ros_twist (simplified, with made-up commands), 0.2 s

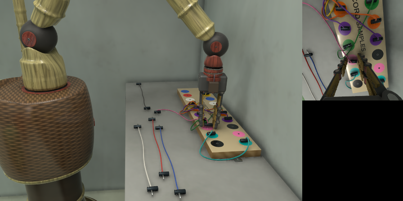R 567 -347 51, -1 0 -100, 89 -45 0, 35. Base. Camera 56 -1056 475, 35 86 -37, 93 -37 0

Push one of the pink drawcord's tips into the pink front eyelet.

twist: {linear: {x: 0.003, y: 0.019, z: 0.067}, angular: {x: 0.00, y: 0.00, z: 0.00}}
gripper: {position: 0.036}
cmd_vel: {linear: {x: 0.000, y: 0.000}, angular: {z: 0.00}}
